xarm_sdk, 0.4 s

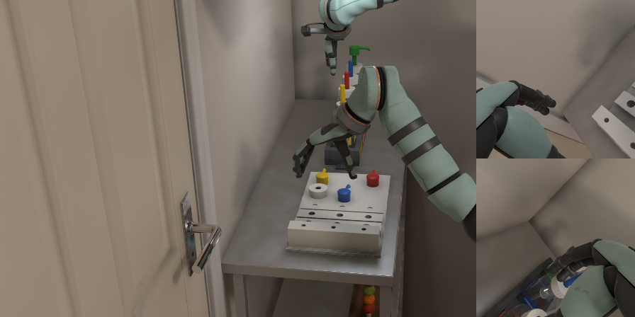R 633 -225 210, 0 0 -100, 33 -94 0, 54, tips 13 6 104, 20 72 105, 5 73 105. L 491 293 190, 0 1 -100, -100 -9 0, 81, tips 13 10 103, 18 -89 104, 3 -89 105. Base. Camera 121 1466 828, 38 -81 -44, -92 -39 -7
right.set_servo_cartesian([632.5, -225.5, 210.0, 179.8, 0.1, 19.2])
right.set_gripper_position(569)
right.move_thumb(12.5, 5.9, 104.0)
right.move_index(20.0, 72.3, 105.2)
right.move_middle(5.4, 72.6, 105.3)
left.set_servo_cartesian([490.6, 293.1, 189.9, 179.8, 0.3, -85.0])
left.set_gripper_position(850)
left.move_thumb(12.8, 10.3, 103.3)
left.move_index(17.8, -89.0, 104.3)
left.move_middle(3.4, -89.5, 105.3)
base.move(0.0, 0.0, 0.0)

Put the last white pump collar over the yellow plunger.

right.set_servo_cartesian([631.1, -159.6, 185.0, 180.1, -0.1, 36.8])
right.set_gripper_position(576)
right.move_thumb(12.6, 5.5, 104.0)
right.move_index(20.0, 72.6, 105.2)
right.move_middle(5.4, 73.1, 105.3)
left.set_servo_cartesian([490.6, 293.0, 190.1, 179.8, 0.4, -85.0])
